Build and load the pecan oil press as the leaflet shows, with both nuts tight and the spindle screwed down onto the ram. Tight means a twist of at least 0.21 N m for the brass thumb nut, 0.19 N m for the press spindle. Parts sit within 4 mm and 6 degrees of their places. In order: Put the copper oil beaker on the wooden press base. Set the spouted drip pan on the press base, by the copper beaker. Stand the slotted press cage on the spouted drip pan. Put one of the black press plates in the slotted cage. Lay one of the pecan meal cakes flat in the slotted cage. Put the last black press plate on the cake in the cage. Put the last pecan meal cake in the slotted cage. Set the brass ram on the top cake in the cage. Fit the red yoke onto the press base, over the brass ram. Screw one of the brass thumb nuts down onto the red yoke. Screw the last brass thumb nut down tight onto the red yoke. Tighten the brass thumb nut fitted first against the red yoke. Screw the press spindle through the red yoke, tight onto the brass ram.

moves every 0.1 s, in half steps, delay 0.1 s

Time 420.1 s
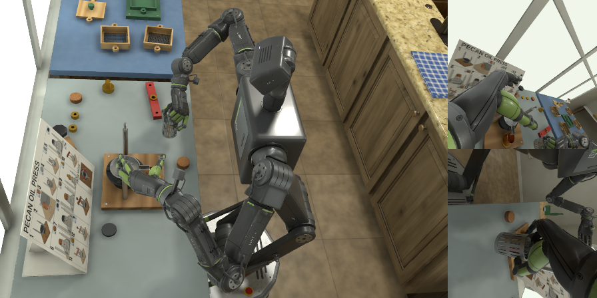C552 R495842536449578465557500418034t516513612i515579611m506544564r490541557l479540552e541787631 L479778448487521597599498514096t515512623i521394624m504394625r487393622l472396602e548833390

R480466402500518500500e392506459
R480466400500518500500r500502499l500501500
R478464400498518502500
R472464403498518502500
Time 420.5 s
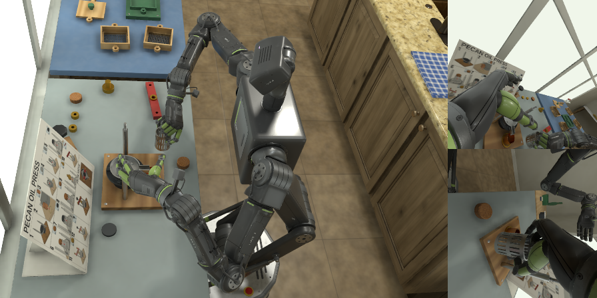C552 R490835514445578471546500411034t516513612i515579611m506545563r490542556l478542551e517789620 L478778448487521597599498514096t515512623i521394624m504394625r487393622l472396602e548833390

R463466409500520500500
R452468415500522500500
R434472432500524500500
R419478450500524500500
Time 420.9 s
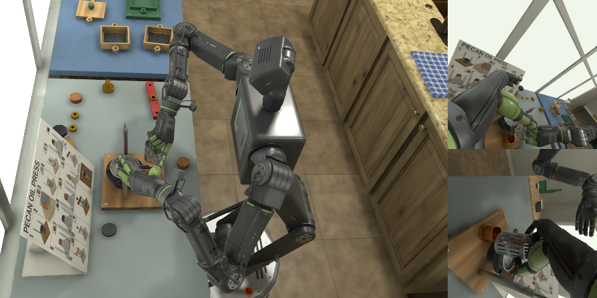C552 R480829495441578480532500405034t516513612i515579611m506545563r490543556l478542551e498790600 L479778448487521597599498514096t515512623i521394624m504394625r487393622l472396602e548833390

R410494472498524500500
R415512487498522502500e483508468
R443530497500518502500e490516477
R474536502500512500500e496522488
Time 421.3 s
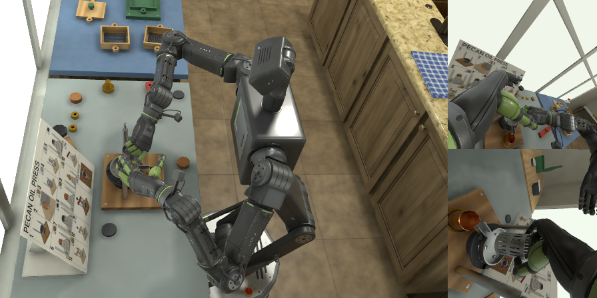C552 R462829488438578490516500401034t516513612i515579611m506545563r490543556l478542551e493791592 L479778448487521597599498514096t515512623i521394624m504394625r487393622l472396602e548833391

R493528505500508500500
hold
hold
hold
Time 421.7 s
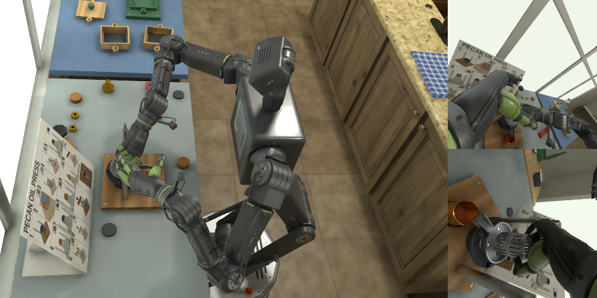C552 R459834489438578493511500401034t516513612i515579611m506545563r490543556l478542551e493794591 L479778448487521597599498514096t515512623i521394624m504394625r487393622l472396602e548833390

hold
hold
R503498504
R503498506
hold
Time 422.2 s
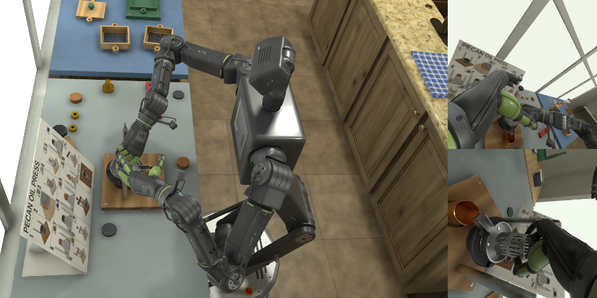C552 R459834489438578493511500401034t516513612i515579611m506545563r490543556l478542551e493794592 L479778448487521597599498514096t515512623i521394624m504394625r487393622l472396602e548833390

hold
hold
R504498499
R504502499500500498500
R506506499499500496500
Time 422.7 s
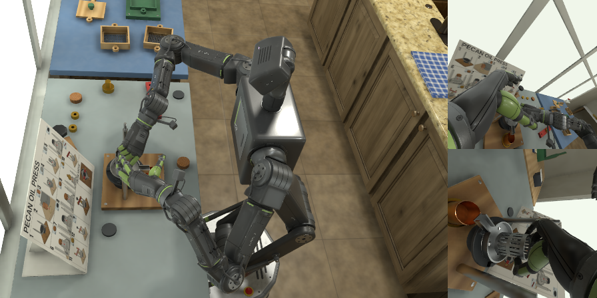C552 R460835489438578493511500401034t516513612i515579611m506545563r490543556l478542551e493794592 L479778448487521597599498514096t515512623i521394624m504394625r487393622l472396602e548833390

R506508499499500496500
R504508501
R502508502
R502508502
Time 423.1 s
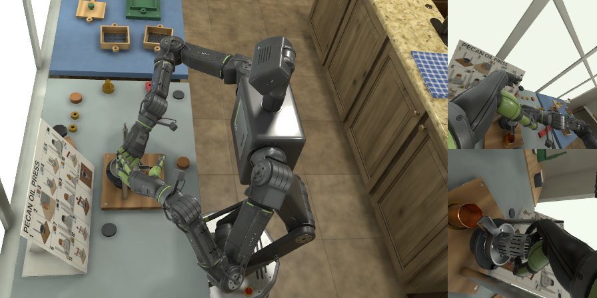C552 R460837489440579493511499401034t516513612i515579611m506545563r490543556l478542551e494796591 L479778448487521597599498514096t515512623i521394624m504394625r487393622l472396602e548833390

R502506502
R502496502
Rt502512499
hold
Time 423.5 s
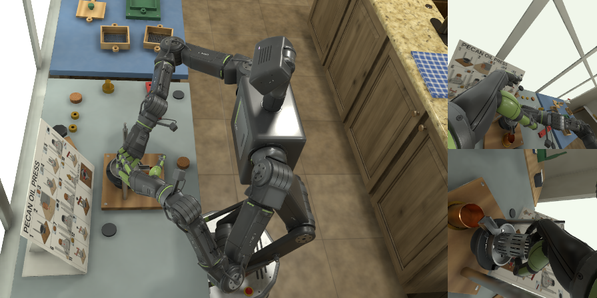C552 R460837489440580493511499401034t515513612i515579611m506545563r490543556l478542551e493796591 L479778448487521597599498514096t515512623i521394624m504394625r487393622l472396602e548833390

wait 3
R502500502t501508499i501492498
Rt500502500i500498500
Rt500499502i500501502
Rt500497505i500503506
Rt500495509i500503509m500500501
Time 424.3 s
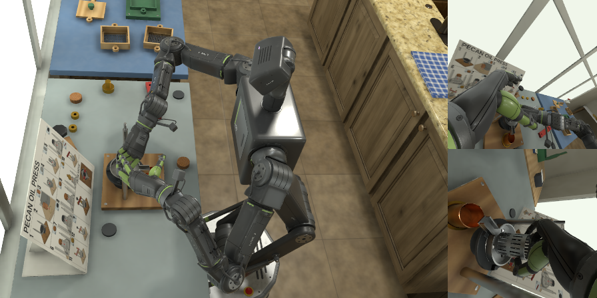C552 R460837488440579493511499401037t515511614i515581612m506545563r490543556l478542551e493796591 L479778448487521597599498514096t515512623i521394624m504394625r487393622l472396602e548833390

R501496504t500494510i500505511m500501504r500499502l500500503
R503476504t500497505i500506507m500499508r500498506l501498505
R502456502m500498510r500499504l501497506
R502452500t500499500r500499506l500499503
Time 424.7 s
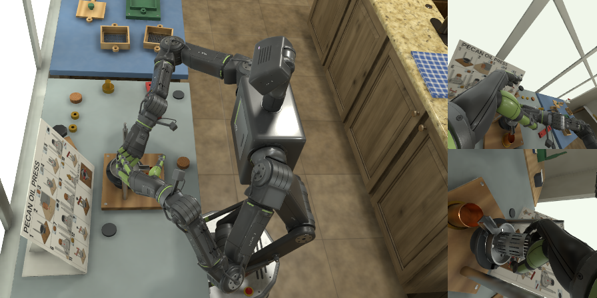C552 R460834489440579493511499401046t515505623i515588624m506544569r490541560l478541555e493793592 L479778448487521597599498514096t515512623i521394624m504394625r487393622l472396602e548833390

R502458500r500499505l500500502
R502474502r500498503l500500502
Rr500500502
Rr500500501
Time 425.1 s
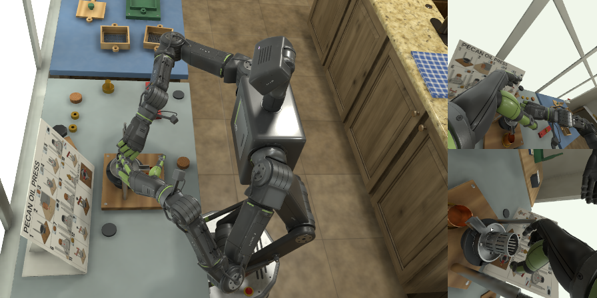C552 R460828489440580493511499401047t515504624i515589624m506543574r490540565l478540559e493790591 L479778448487521597599498514096t515512623i521394624m504394625r487393622l472396602e548833390

Rl501500501
R505496503500498498500t500502498i500497495
R521490515501496494500t500505493i500496494
R540484532502494489500t500505500i500496500
R561492549502494488500t500500499i500500497
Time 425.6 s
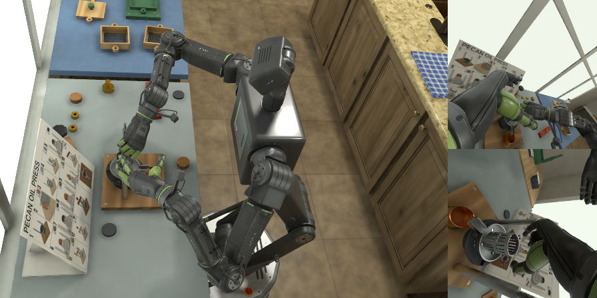C552 R463826491442581492513500401041t515508620i515585619m506543574r490540566l479540559e495788595 L478778448487521597599498514096t515512623i521394624m504394625r487393622l472396602e548833390

R577502563502494489500t500501498i500500499
R579510572504494487500t500506497i501495499m500500499r500500499l500500499
R573516577506492485500t500500496i500500498m500501500r500500501l500499500
R562520583505492483500t500502500i500497499r500500499e568494570
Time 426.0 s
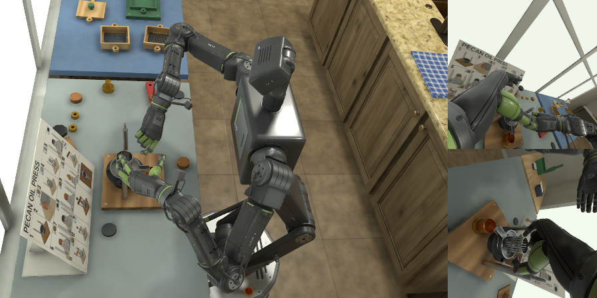C552 R479828505450586491518501402036t515512619i515582619m506543574r490540566l479540559e505788609 L479778448487521597599498514096t515512623i521394624m504394625r487393622l472396602e548833390

R551524589505492483500t500506500i500493498m500500497r500500497l500500498e581492576
R540528595504492485500t500498499i500502500m500500501r500501500l500500501
R530530600504492487500t500496498r500500501l500500501
R524530601504494487500m500500502r500500502
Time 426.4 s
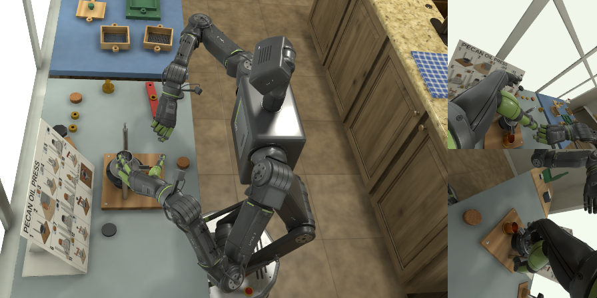C552 R489834525461592492524502403035t516512617i515581618m506544573r490540565l478539559e525787625 L479778448487521597599498514096t515512623i521394624m504394625r487393622l472396602e548833390

R518532600504494485500
R514532601504492485500
R514532601506492487500
R516532599506492487500
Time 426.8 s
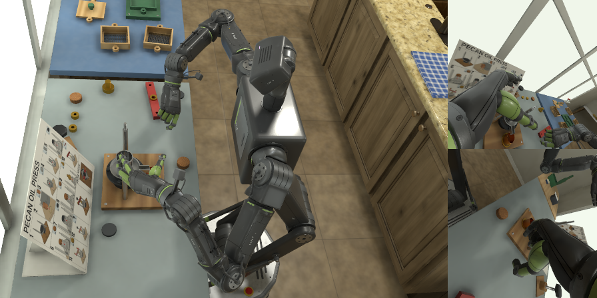C552 R493841547471595492529501404040t515509616i515584618m506544574r490540566l478539560e545786632 L479778448487521597599498514096t515512623i521394624m504394625r487393622l472396602e548833390

R516532599506492487500
R516532599504492487500
R516532601504492487500
R516532601506492487500
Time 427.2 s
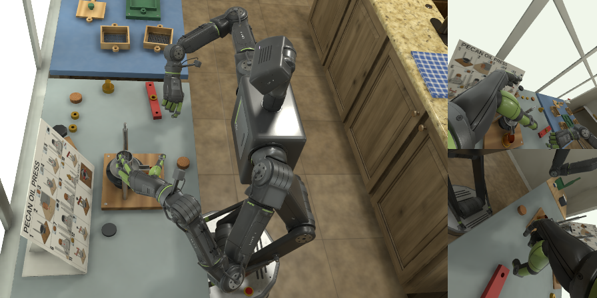C552 R497848569480598493535501406040t515509616i515584618m506544574r490540566l478539560e555783634 L479778448487521597599498514096t515512623i521394624m504394625r487393622l472396602e548833390

R516532599506492487500
R516534599504494487500
R516534597504494489500
R515536595504494489500
